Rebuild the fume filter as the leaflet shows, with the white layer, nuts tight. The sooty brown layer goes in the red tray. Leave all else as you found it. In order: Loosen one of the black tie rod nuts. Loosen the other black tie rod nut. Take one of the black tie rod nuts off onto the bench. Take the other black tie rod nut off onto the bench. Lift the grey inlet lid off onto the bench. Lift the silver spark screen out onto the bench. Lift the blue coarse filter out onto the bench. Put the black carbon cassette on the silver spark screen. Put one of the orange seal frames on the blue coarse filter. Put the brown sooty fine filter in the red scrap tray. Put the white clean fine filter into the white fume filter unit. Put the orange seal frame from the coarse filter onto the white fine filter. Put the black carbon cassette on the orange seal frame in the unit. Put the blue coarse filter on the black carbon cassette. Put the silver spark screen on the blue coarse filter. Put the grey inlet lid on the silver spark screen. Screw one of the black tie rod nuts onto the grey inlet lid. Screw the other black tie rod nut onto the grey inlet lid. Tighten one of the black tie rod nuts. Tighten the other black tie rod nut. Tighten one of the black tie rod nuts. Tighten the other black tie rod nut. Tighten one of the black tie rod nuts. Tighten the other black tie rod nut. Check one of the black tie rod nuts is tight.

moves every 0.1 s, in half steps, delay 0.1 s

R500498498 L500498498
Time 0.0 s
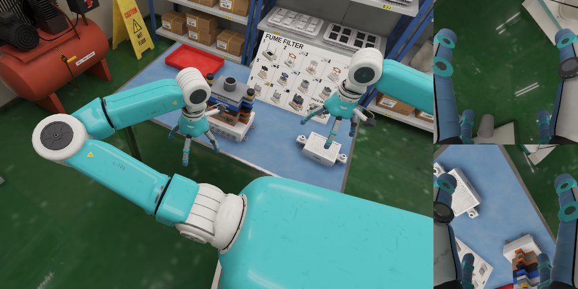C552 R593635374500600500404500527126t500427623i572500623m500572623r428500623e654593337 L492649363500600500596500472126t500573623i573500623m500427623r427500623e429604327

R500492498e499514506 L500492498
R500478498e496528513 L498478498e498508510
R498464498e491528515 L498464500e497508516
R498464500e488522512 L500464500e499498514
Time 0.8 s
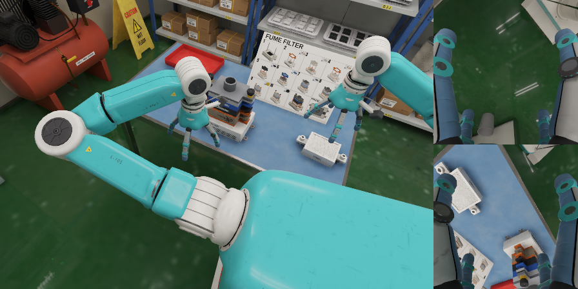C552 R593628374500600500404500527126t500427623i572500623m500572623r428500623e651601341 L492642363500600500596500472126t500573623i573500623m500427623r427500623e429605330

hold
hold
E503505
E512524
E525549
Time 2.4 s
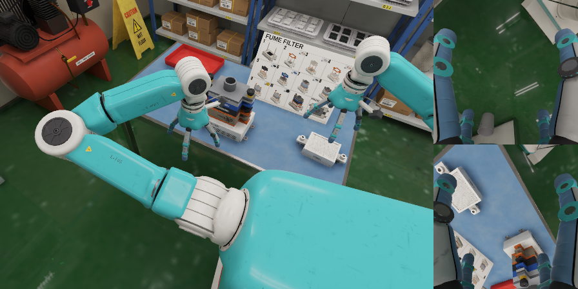C552 R593628374500600500404500527126t500427623i572500623m500572623r428500623e651601341 L492642363500600500596500472126t500573623i573500623m500427623r427500623e429605331

E557504
E583506
E591507
E576506
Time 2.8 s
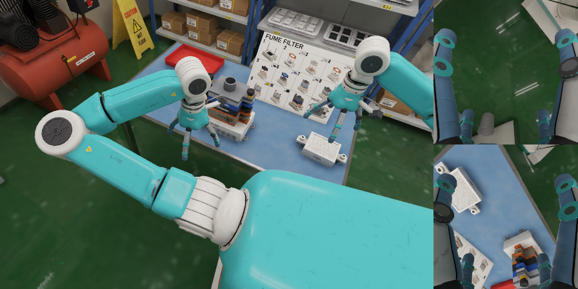C552 R593628374500600500404500527126t500427623i572500623m500572623r428500623e651601341 L492642363500600500596500472126t500573623i573500623m500427623r427500623e429605331

hold
hold
hold
hold
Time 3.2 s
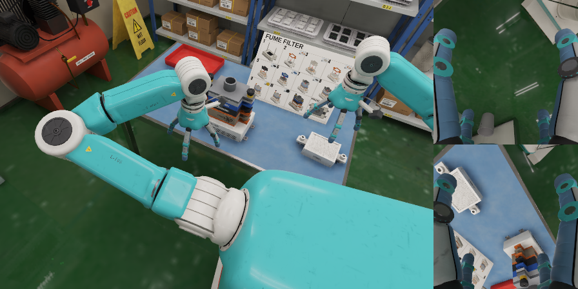C552 R593628374500600500404500527126t500427623i572500623m500572623r428500623e651601341 L492642363500600500596500472126t500573623i573500623m500427623r427500623e429605331

hold
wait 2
E495500
E475500
E444500
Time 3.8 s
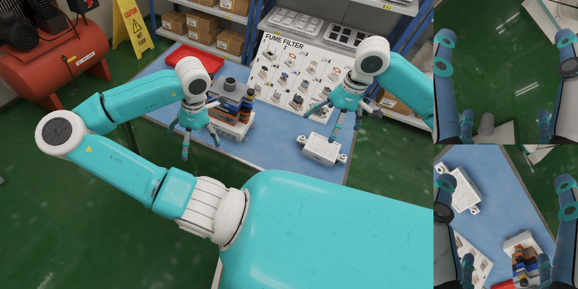C552 R593628374500600500404500527126t500427623i572500623m500572623r428500623e651601341 L492642363500600500596500472126t500573623i573500623m500427623r427500623e429605331

E410500
E383500
E371500
E375500
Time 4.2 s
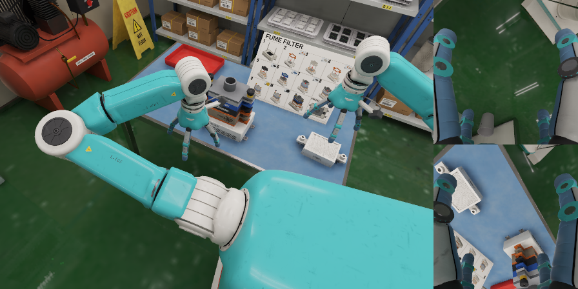C552 R593628374500600500404500527126t500427623i572500623m500572623r428500623e651601341 L492642363500600500596500472126t500573623i573500623m500427623r427500623e429605331

E394500
E428500
hold
hold
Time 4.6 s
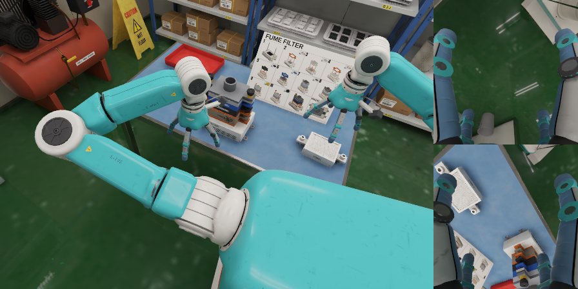C552 R593628374500600500404500527126t500427623i572500623m500572623r428500623e651601341 L492642363500600500596500472126t500573623i573500623m500427623r427500623e429605331

hold
hold
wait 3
B500500502
B500500508
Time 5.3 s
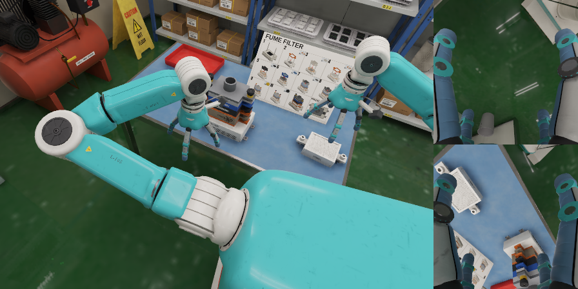C552 R593628374500600500404500527126t500427623i572500623m500572623r428500623e651601341 L492642363500600500596500472126t500573623i573500623m500427623r427500623e429605331

B500500517
B500500527
L496498494 B500501535
R498498498 B500502542
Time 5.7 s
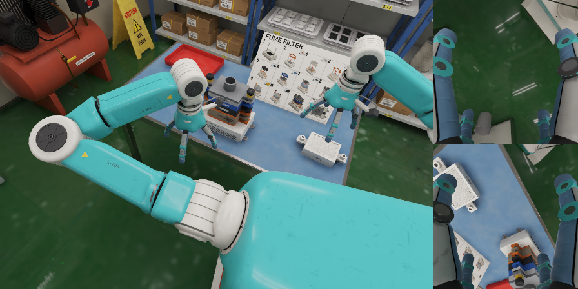C552 R590628375500600500403500523126t500427623i572500623m500572623r428500623e649601344 L489642360500600500597500476126t500573623i573500623m500427623r427500623e428605325

B500503548
B500504555
B500506561
R498496498 B500508566
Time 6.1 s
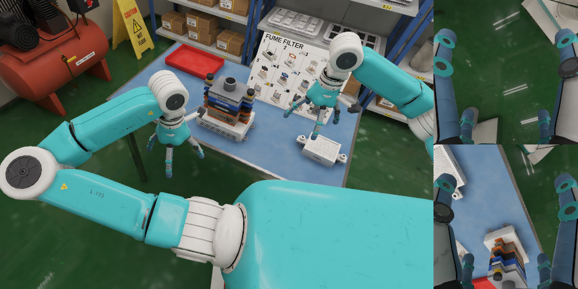C552 R577628377500600500400500510126t500427623i572500623m500572623r428500623e639601354 L479642348500600500599500489126t500573623i573500623m500427623r427500623e423605305

B501510571
R498498500 L498498498 B501512574
B502514577
B502516580
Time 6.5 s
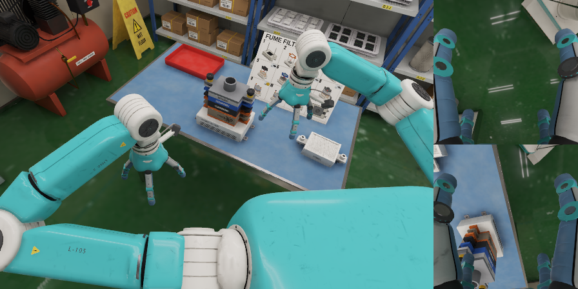C552 R557628376500600500401500489126t500427623i572500623m500572623r428500623e623601367 L467642328500600500599500510126t500573623i573500623m500427623r427500623e422606274

B503519580
B503521578
B503523575
B503526570
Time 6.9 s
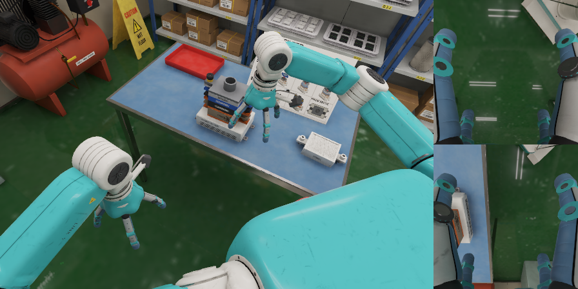C552 R533628371500600500407500464126t500427623i572500623m500572623r428500623e599601379 L458642301500600500594500535126t500573623i573500623m500427623r427500623e428606238

B503529568
R498498499 B502531564
B501534559
L500496500 B501536555
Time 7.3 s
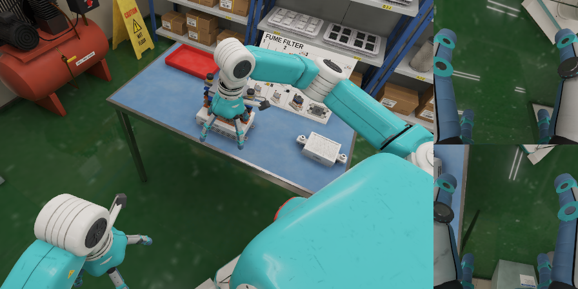C552 R512628362500600500418500443126t500427623i572500623m500572623r428500623e574601386 L456642276500600500583500556126t500573623i573500623m500427623r427500623e442606208

B501539549
B500541541
B500543533
L501498502 B499544530
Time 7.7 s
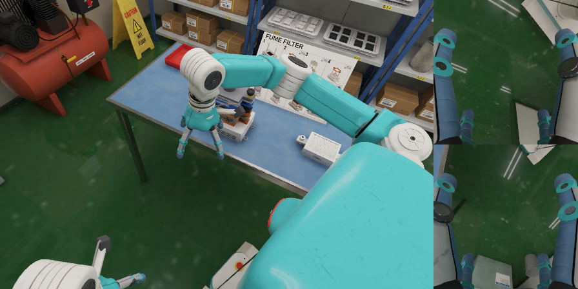C552 R497628351500600500430501428126t500427623i572500623m500572623r428500623e553601387 L458642257500600500570500571126t500573623i573500623m500427623r427500623e458606187

B499546522
R501498502 B498548514
B497549510
B496549504
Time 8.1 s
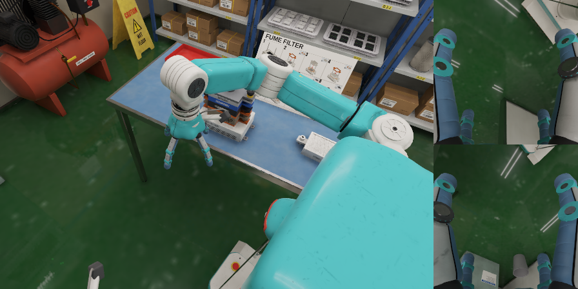C552 R489628345500600500438501421126t500427623i572500623m500572623r428500623e542601386 L461642248500600500562500578126t500573623i573500623m500427623r427500623e467606178

B497549504
B501550505
B510550497
B519550488
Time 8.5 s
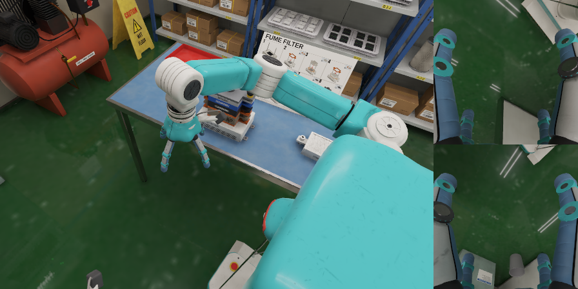C552 R487628343500600500441500419126t500427623i572500623m500572623r428500623e537601386 L462642244500600500559500581126t500573623i573500623m500427623r427500623e471606175

B527549487
L497498503 B536549488
R502496499 B543549490
B550548492
